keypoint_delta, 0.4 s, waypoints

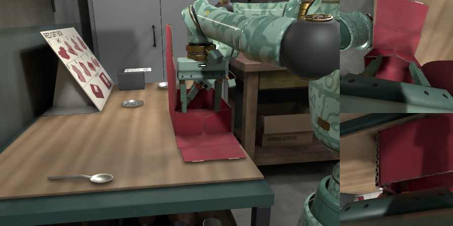R 39 263 895, -61 79 -5, 8 0 -100, 10. L 67 218 687, -1 100 -1, -100 -2 -4, 71. Base. Camera 1163, -1 32 95, 100 4 0

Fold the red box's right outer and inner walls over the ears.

R498520498502500497501500506 L498514498500502501509499501
